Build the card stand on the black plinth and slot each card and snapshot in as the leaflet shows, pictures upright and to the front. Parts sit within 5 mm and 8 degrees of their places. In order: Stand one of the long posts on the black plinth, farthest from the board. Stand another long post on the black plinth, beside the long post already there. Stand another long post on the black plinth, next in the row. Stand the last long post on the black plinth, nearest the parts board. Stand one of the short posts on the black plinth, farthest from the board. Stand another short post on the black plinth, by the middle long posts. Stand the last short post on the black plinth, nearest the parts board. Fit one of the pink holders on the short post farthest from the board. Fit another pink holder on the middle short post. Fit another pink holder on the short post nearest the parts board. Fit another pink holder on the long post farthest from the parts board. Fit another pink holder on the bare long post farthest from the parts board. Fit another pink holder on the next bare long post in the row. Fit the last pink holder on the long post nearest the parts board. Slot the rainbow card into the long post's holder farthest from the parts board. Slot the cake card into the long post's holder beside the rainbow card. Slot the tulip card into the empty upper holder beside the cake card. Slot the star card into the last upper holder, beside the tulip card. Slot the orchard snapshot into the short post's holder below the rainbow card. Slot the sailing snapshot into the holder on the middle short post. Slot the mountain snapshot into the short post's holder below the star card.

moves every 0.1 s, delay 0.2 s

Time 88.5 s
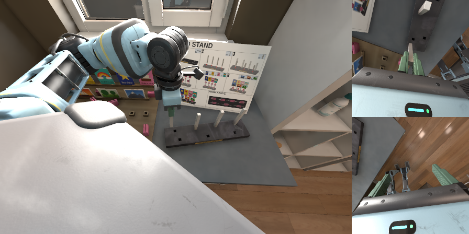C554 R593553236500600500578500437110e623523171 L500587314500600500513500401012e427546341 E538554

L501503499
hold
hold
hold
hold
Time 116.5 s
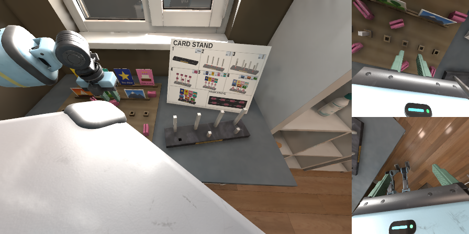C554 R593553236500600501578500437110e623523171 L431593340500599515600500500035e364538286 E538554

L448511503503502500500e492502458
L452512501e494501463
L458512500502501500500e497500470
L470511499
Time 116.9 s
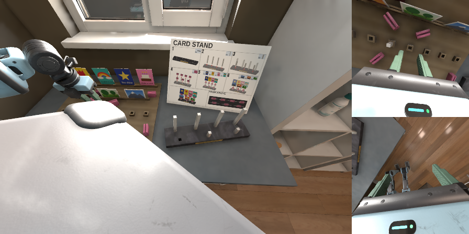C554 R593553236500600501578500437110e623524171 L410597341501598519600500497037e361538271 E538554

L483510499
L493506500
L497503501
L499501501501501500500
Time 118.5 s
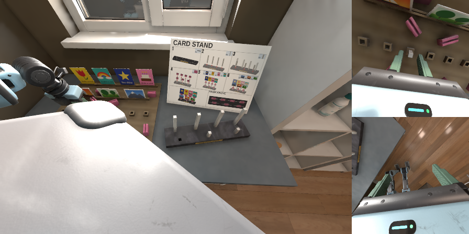C554 R593553236500600500578500437110e623523171 L396608343501598521600500495037e360537264 E538554

L500505501
hold
hold
L500500500500500500463
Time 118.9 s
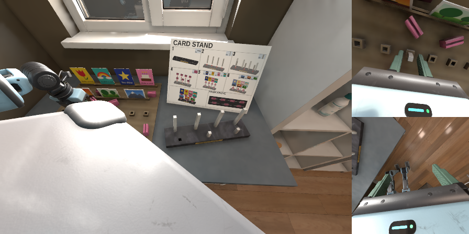C554 R593553236500600500578500437110e623523171 L396612343501598521600500495037e360539266 E538554

hold
hold
hold
hold
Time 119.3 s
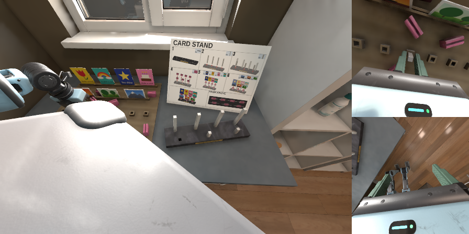C554 R593553236500600500578500437110e623523171 L396612343501598521600500495015e360539266 E538554

hold
L500492500
L500482500
L500471500
L500461500e500497495
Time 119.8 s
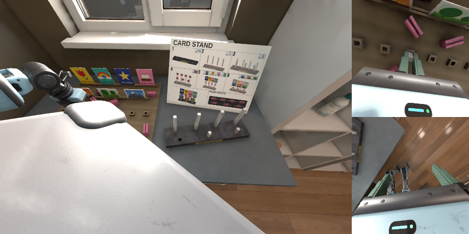C554 R593553236500600500578500437110e623523171 L396610344501598521600500495011e360539266 E538554

L500453499e500498495
L500449499e500495497
L500454500e500495501
L500461500e500496503
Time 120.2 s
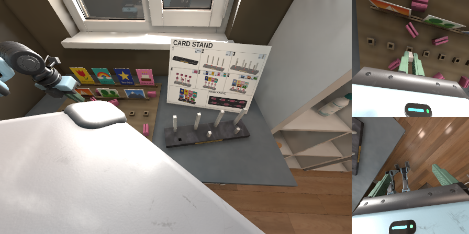C554 R593553236500600500578500437110e623523171 L396594344500598521600501495011e360537263 E538554

L505470502
L512478503500499500500
L526482505500498500500
L538483505500497500500
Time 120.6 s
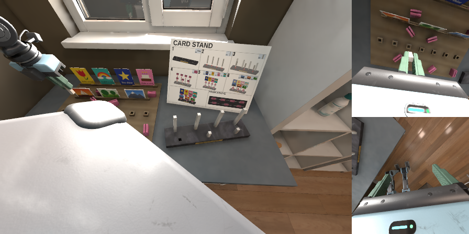C554 R593553236501600500578500437110e623523171 L398576344500598521600501496011e360534266 E538554

L546483502e507500538
L549484499500498500500
L551485496500497500500
L551487493499497500500
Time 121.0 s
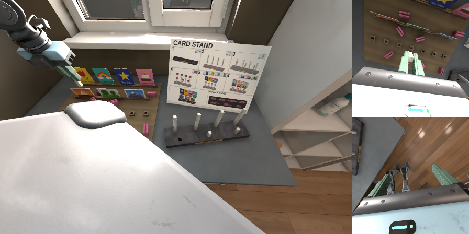C554 R593553236500600500578500437110e623523171 L412569345500598521600501499011e362533277 E538554

L550488490500497499500
L550489488500497499500
L550490485500497500500
L550492484500497500500
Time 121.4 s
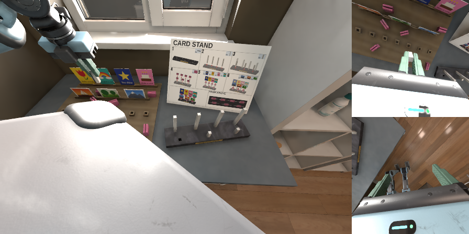C554 R593553236500600500578500437110e623523171 L434563342499598521600500503011e369533296 E538554

L547494483500497500500
Re500501500 L544496482e545503543
Re500501501 L544498480500498500500e545493535
Re500500500 L546499478500497500500e547485531
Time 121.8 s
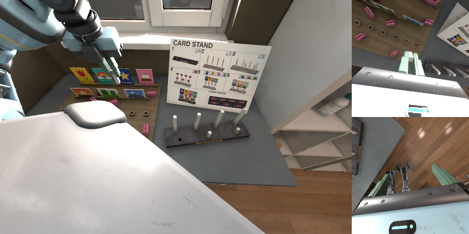C554 R593553236501600500578500437110e623523171 L456559334498598521600500508011e386538320 E538554

Re500500499 L547502476499497499500e548480526
L546504475500497499500e548476520
L545509473e549473515
L544513473e549473510
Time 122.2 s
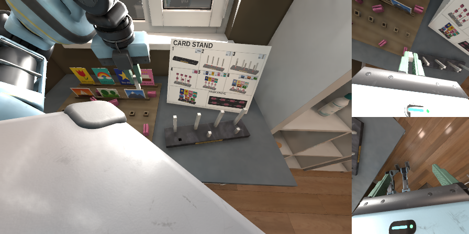C554 R593553236501600500578500437110e623524171 L475559325497598521599500512011e407532334 E538554

L541518473e550483508
L538524474e551495507
L533533476
L529540479
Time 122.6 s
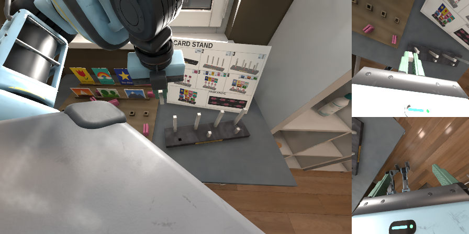C554 R593553236501600500578500437110e623524171 L494565312497598521599500513011e429522339 E538554

L521546485
L514549490
L507549496500500499500e514526501
L501546500e505524501
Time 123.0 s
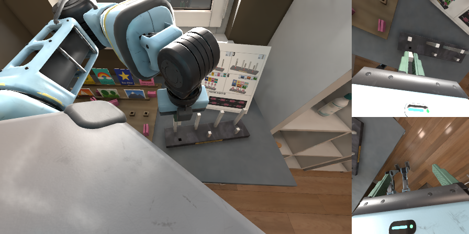C554 R593553236500600500578500437110e623524171 L507584303497598521599500513011e450531342 E538554

L498536502500500500500
L498524503
L499513502
L499506501
